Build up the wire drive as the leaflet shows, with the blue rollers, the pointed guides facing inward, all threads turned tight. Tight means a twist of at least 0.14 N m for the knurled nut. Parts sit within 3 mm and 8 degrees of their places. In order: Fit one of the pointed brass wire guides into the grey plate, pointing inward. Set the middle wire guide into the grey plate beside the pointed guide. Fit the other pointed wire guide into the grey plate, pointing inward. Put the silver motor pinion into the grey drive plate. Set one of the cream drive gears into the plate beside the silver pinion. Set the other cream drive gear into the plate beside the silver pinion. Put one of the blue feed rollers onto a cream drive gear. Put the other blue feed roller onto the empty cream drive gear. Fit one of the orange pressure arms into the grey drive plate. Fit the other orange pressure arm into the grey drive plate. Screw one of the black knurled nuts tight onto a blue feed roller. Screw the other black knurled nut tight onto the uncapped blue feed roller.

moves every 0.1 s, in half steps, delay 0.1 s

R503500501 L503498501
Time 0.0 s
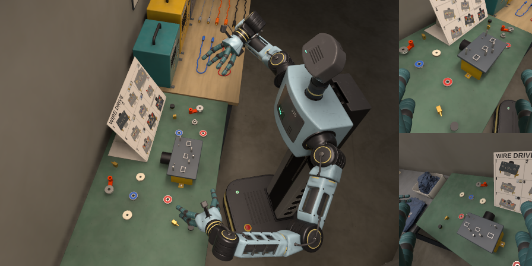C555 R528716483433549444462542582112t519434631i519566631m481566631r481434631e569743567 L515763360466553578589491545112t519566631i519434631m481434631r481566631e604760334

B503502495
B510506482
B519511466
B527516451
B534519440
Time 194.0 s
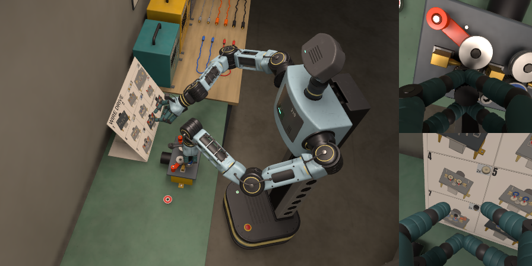C555 R473789473425564485480500598031t519477631i519524631m481504624r481492627e553761547 L508805430500600500495500600000t519505630i519493629m481495628r481507629e568768386

L504498498500636500500
L504498498500640500500
L504498498502640499500
L504498498502640499500
L504498498502640499500
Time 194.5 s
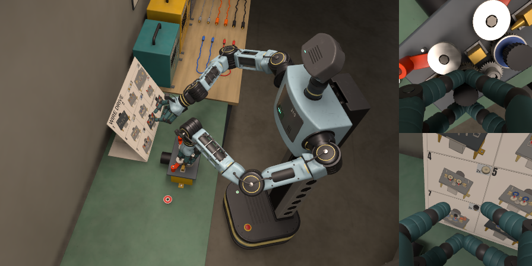C555 R473789473425564485480500598031t519477631i519524631m481504624r481492627e553761547 L508805430501600500579500561000t519505630i519493629m481495629r481507629e566764382

L503498497500640500500e492474488
L503498497500640500500
L503498497500642500500
L504498498500642500500
L504498498500640500500
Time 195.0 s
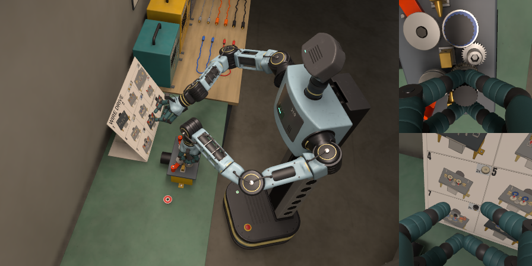C555 R473789473425564485481500598031t519477631i519524631m481504624r481492627e553761547 L508805430500600499594500466000t519505630i519493629m481494629r481507629e565759380

L504498498500640500500
L504498498500640500500
L504498498500640500500
L504498498500640500500e493478494
L504498498500642500500
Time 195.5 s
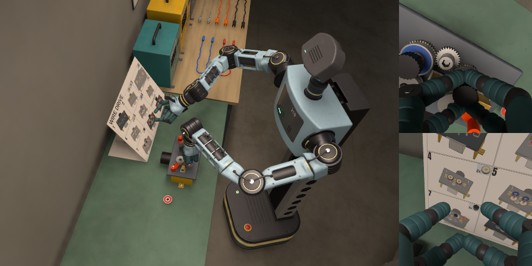C555 R473789473425564485480500598031t519477631i519524631m481504624r481492627e553761547 L508805430500600499523500403000t519505630i519493629m481494629r481507629e564756378

L504498498500642500500
L503498497500640500500
L503498497500640500500
L503498497500640500500
L504498498500640500500
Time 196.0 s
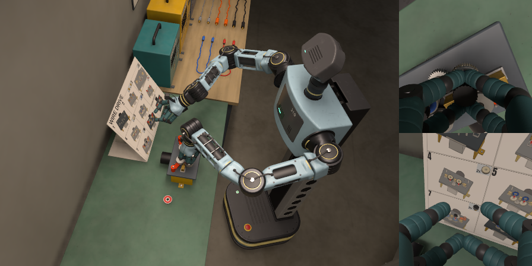C555 R473789473425564485480500598031t519477631i519524631m481504624r481492627e553761547 L508805430499600500431500428000t519505630i519493629m481494629r481507629e564753376

L504498498500640500500
L505498498500642500500
L503498497501638502500e497484497
L503498497501622502500
L503498497501600502500
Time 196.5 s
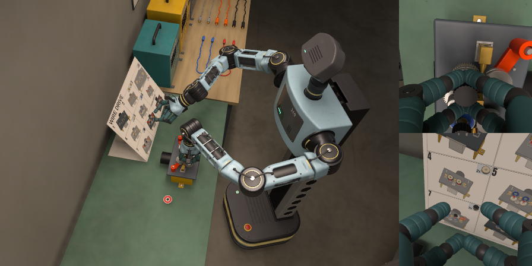C555 R473789473425564485480500598031t519477631i519524631m481504624r481492627e553761547 L508805430500600501403500526000t519505630i519493629m481495628r481507629e563750376

L503498497500564500500
hold
L504498498500512500500
hold
hold
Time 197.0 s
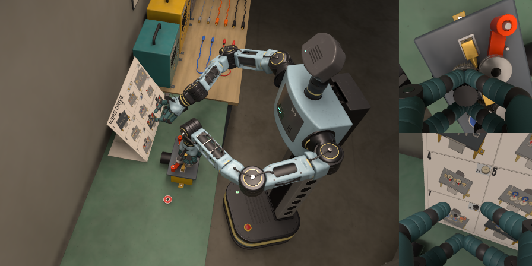C555 R473789473425564485481500598031t519477631i519524631m481504624r481492627e553761547 L508805430500600501414500552000t519505630i519493629m481495628r481507629e563749376

hold
L503498497500484500500t500510501i500492502m500490502r500508502
L503498497500466500500
L503498497500440500500m500491502
L504500498500416500500r500505501
L504500498500392500500r500502501
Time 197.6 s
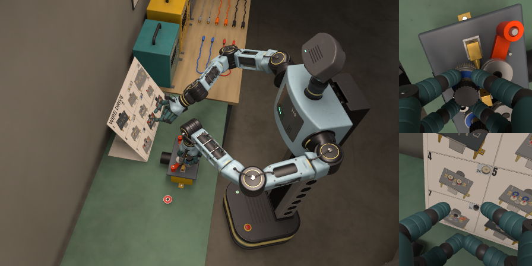C555 R473789473425564485480500598031t519477631i519524631m481504624r481492627e553761547 L508804429500600501407500538011t519514631i519487631m481486630r481513631e563750376

L503500501500374500500e500506504
Re497498499 L503498501500364500500
L502498499500360500500
L504498498500358500500
L504498498500356500500
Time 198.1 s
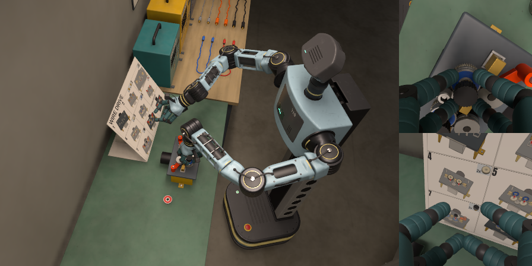C555 R473789473425564485481500598031t519477631i519524631m481504624r481492627e553761547 L508805430500600500411500454013t519515631i519485631m481485631r481515631e563751376

L504500498500356500500
L502500499500356500500
L502500499500356500500
L502500499500356500500
L503498497500358500500e502510508
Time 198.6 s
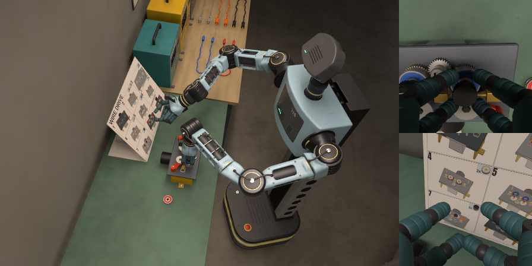C555 R473789473425564485481500598031t519477631i519524631m481504624r481492627e553761547 L508805430500600500492500400013t519515631i519485631m481485631r481515631e564755377

L504498498500358500500
L504498498500358500500
L504498498500356500500
L504500498500356500500
L501500497500356500500
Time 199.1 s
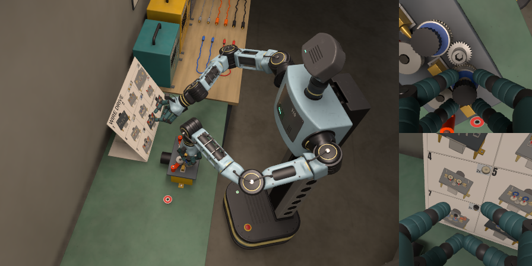C555 R473789473425564485481500598031t519477631i519524631m481504624r481492627e553761547 L508804430501600499580499440013t519515631i519485631m481485631r481515631e565758379

L503500497500356500500e503514507
L504500498500358500500
L504498498498358501500
L504498498498358501500
L502498499499356503500
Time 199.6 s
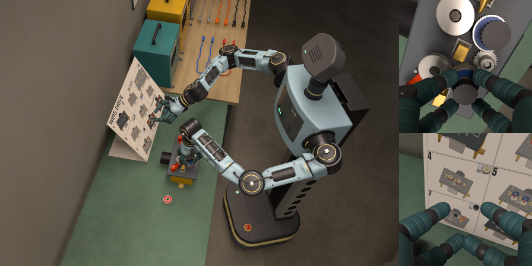C555 R473789473425564485480500598031t519477631i519524631m481504624r481492627e553761547 L508805430501600500589499546013t519515631i519485631m481485631r481515631e566762382

L504500498501356502500
L502500499501356502500
L504500498500360500500e507518516
L504498498500376500500
L504498498500400500500
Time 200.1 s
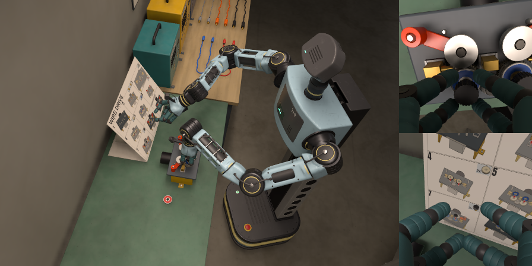C555 R473789473425564485481500598031t519477631i519524631m481504624r481492627e553761547 L508805430501600501518499598013t519515631i519485631m481485631r481515631e567767384

L504500498500436500500
hold
hold
L502498499
hold
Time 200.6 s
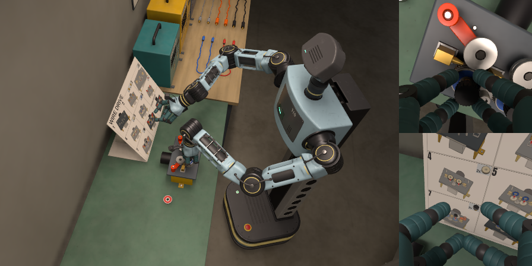C555 R473789473425564485480500598031t519477631i519524631m481504624r481492627e553761547 L508805430501600501473499596013t519515631i519485631m481485631r481515631e568768386

hold
Lt500496500i500505500m500504500r500494499
hold
Lt500496500i500505500
Lt500496500i500505500m500504500r500495500
Lt500496500i500505500m500504500
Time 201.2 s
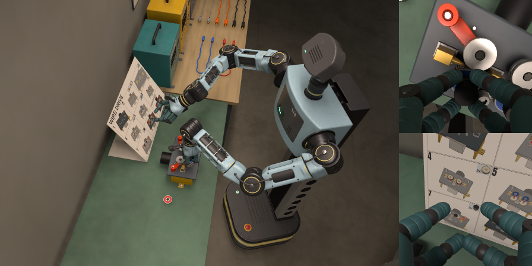C555 R473789473425564485480500598031t519477631i519524631m481504624r481492627e553761547 L508805430500600501473499596005t519511631i519490631m481488631r481510631e568768386

Lt500496500i500505500r500496500
Lt500496500i500502500m500504500r500496500
Li500500499m500504501
Lt500497500
Lt500490495i500518491m500515492r500483491
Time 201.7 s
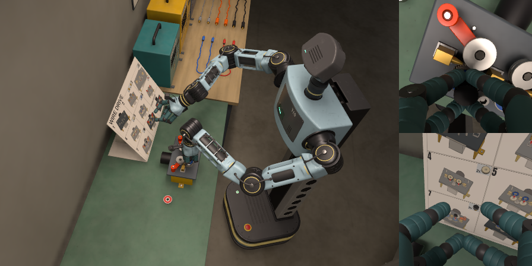C555 R473789473425564485481500598031t519477631i519524631m481504624r481492627e553761547 L508805430500600501473499596000t519506631i519492631m481493631r481507632e568768386

Lt500480488i500533480m500529480r500469479
Lt499473481i500541468m500538468r500460467
L504498498500508500500m500536470
L504498498500522500500r500462468
L504498498500546500500
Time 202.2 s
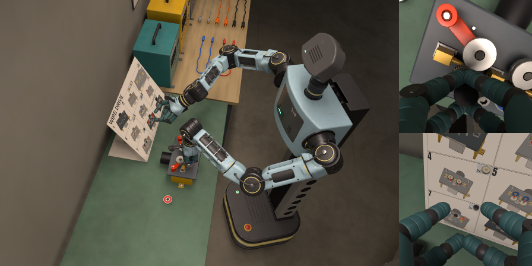C555 R473789473425564485480500598031t519477631i519524631m481504624r481492627e553761547 L508805430501600501475499597000t519504630i519495631m481495630r481505631e568768386

L504498498500570500500
L504498498500596500500
L504498498500618500500t500477485i500536472m500533474r500465472e491476484
L504498498500634500500t500475482i500539468m500536470r500462468
L504498498501640502500
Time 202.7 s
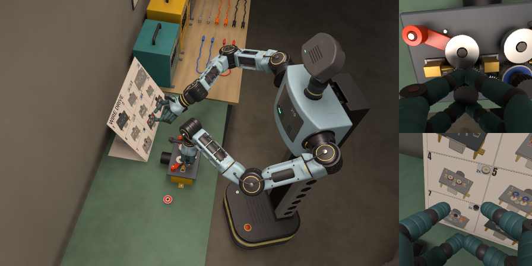C555 R473789473425564485480500598031t519477631i519524631m481504624r481492627e553761547 L508805430501600500542500591000t519504630i519495631m481495630r481505631e567765383

L504498498500644500500t499475483
L504498498500644500500
L504498498502644499500
L503498497502644499500
L503498497502644499500e492476488
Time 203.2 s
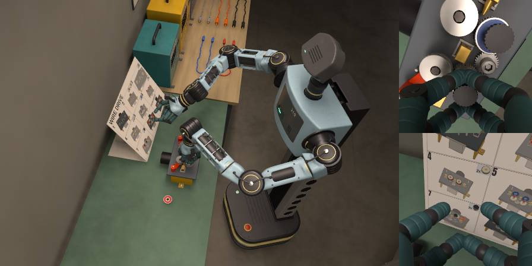C555 R473789473425564485480500598031t519477631i519524631m481504624r481492627e553761547 L508805430501600499598500522000t519504630i519495631m481495630r481505631e566762381

L503498497500644500500
L504498498500644500500
L504498498500644500500
L503498497500644500500
L503498497500644500500
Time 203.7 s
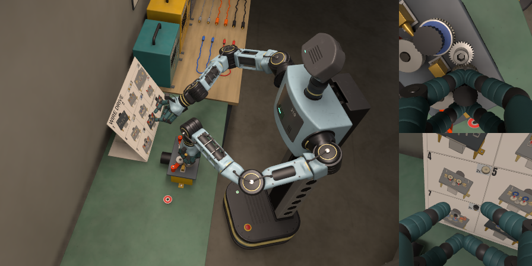C555 R473789473425564485480500598031t519477631i519524631m481504624r481492627e553761547 L508805430500600499570500428000t519504630i519495631m481495630r481505631e565758379

L504498498500644500500
L504496498500644500500e495478494
L504498498500644500500
L504498498500646500500
L504496498500644500500
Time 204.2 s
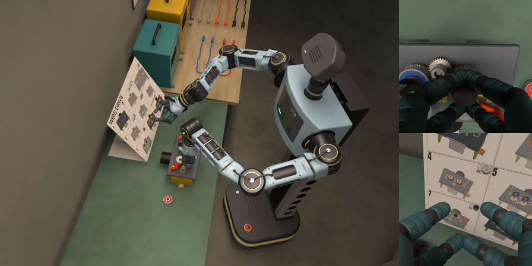C555 R473789473425564485480500598031t519477631i519524631m481504624r481492627e553761547 L508805430499600500475500403000t519504630i519495631m481495630r481505631e564754377

L504496498500644500500
L504498498500644500500t500475483
L503498497500644500500
L504498498501646502500
L504496498500644500500e498482496
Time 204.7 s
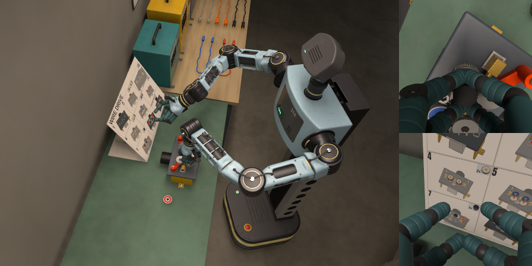C555 R473789473425564485480500598031t519477631i519524631m481504624r481492627e553761547 L508805430500600500404500470000t519504630i519495631m481495630r481505631e563752376

L503496497500634500500
L503496497500614500500
L504498498501584502500
L504498498501548502500
hold
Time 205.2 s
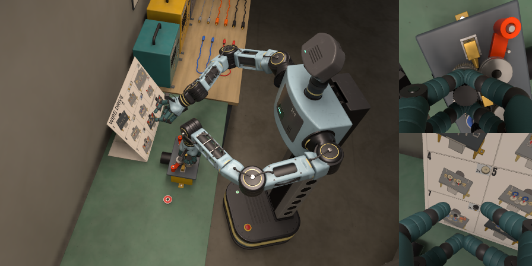C555 R473789473425564485480500598031t519477631i519524631m481504624r481492627e553761547 L508805430500600501415500552000t519504630i519495631m481495630r481505631e563749376

Lt499480487i500534476m500530478r500467476
Lt500482490i500530480m500527482r500471480
hold
L503496497500498500500t500482490i500530480m500526482r500471481
L503498497500484500500t499488493i500522487m500519488r500479487
L503498497500466500500t499501498i500505496m500503496r500496496
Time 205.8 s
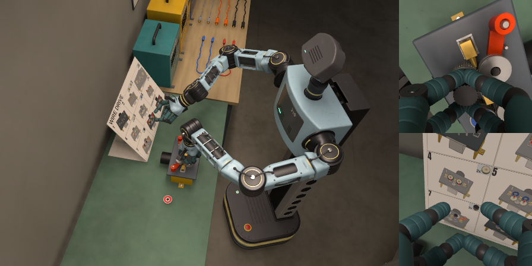C555 R473789473425564485480500598031t519477631i519524631m481504624r481492627e553761547 L508805430500600501416499554000t519504630i519495631m481495630r481505631e563749376

L504498498500440500500t499510501i500492500m500491500r500509500
L504498498500418500500t500509501i500490501m500491501r500510501
L504498498500394500500r500509501
L504500498500376500500r500506501e500506504
L502498499500364500500i500498500r500502500
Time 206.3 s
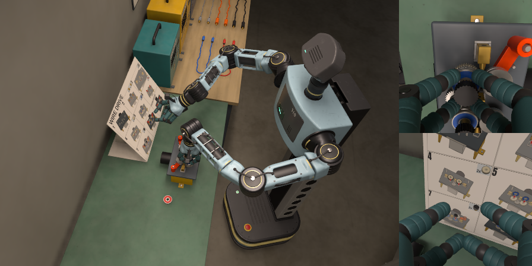C555 R473789473425564485480500598031t519477631i519524631m481504624r481492627e553761547 L508805430500600500400500496012t519514631i519486631m481486631r481515631e563751376

L502498499500360500500
L502498499500358500500
L504500498500358500500
L504500498500358500500
L504500498500358500500e501508506
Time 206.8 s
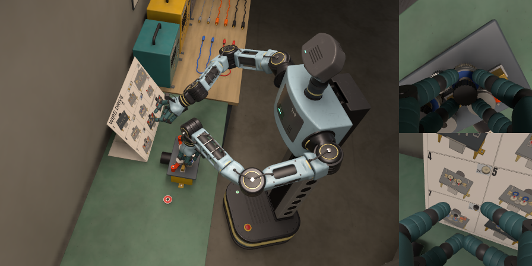C555 R473789473425564485480500598031t519477631i519524631m481504624r481492627e553761547 L508805430499600500441499419013t519515631i519485631m481485631r481515631e563753377

L504498498500358500500
L502498499500358500500
L502498499500358500500
L502500499500356500500
L503500497500356500500
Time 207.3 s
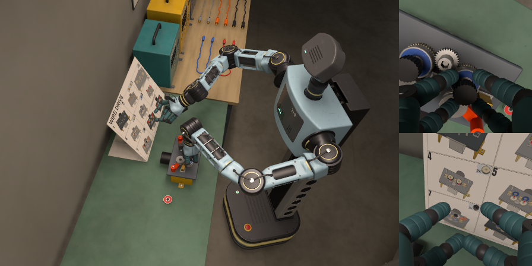C555 R473789473425564485481500598031t519477631i519524631m481504624r481492627e553761547 L508804430500600499546499411013t519515631i519485631m481485631r481515631e564756378

L504500498500358500500
L503498497501358502500
L504500498501358502500e503514507
L504498498498358501500
L504500498500358500500
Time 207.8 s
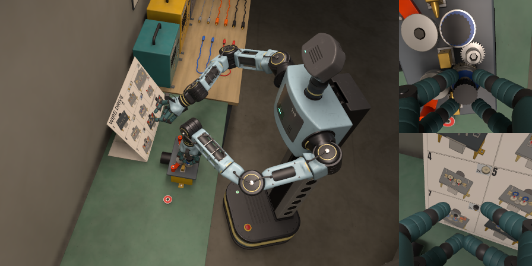C555 R473789473425564485480500598031t519477631i519524631m481504624r481492627e553761547 L508805430501600500598499482013t519515631i519485631m481485631r481515631e565759380

L502500499500358500500
L502498499500358500500
L504498498500358500500
L504498498498358501500e506518513
L504500498498358501500
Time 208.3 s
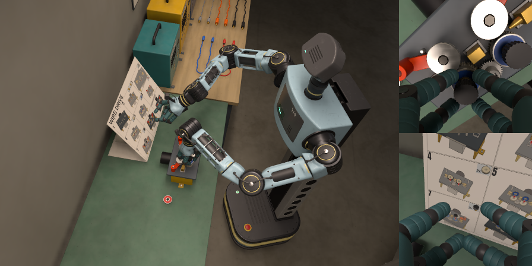C555 R473789473425564485480500598031t519477631i519524631m481504624r481492627e553761547 L508804430501600500560499580013t519515631i519485631m481485631r481515631e566764383

L504500498498360501500
L504500498500376500500
L504498498501400502500
L504498498501436502500
hold
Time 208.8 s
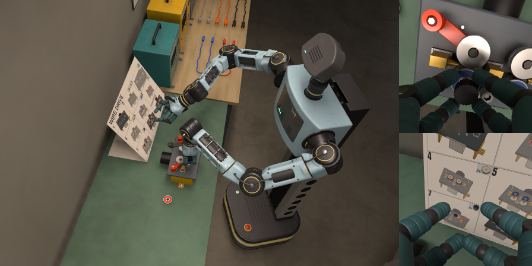C555 R473789473425564485480500598031t519477631i519524631m481504624r481492627e553761547 L508804430501600501487499599013t519515631i519485631m481485631r481515631e568767385

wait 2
L502500499
hold
Lt500495500i500505500m500505500r500495500
L502500499
L504502498500508500500t500495500i500505500m500505500r500495500
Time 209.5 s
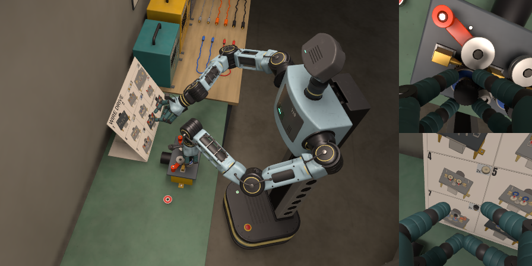C555 R473789473425564485480500598031t519477631i519524631m481504624r481492627e553761547 L508805430500600501479499598009t519512631i519487631m481487631r481513631e568768385

L504502498500524500500t500495500i500505500m500505500r500495500
L503500497500546500500t500495500i500505500m500505500r500495500e494486492
L501498497500570500500t500495500i500505500m500505500r500495500
L503498497500596500500t500494497i500509496m500509496r500491496
L504498498500618500500t500483491i500525485m500524485r500475485
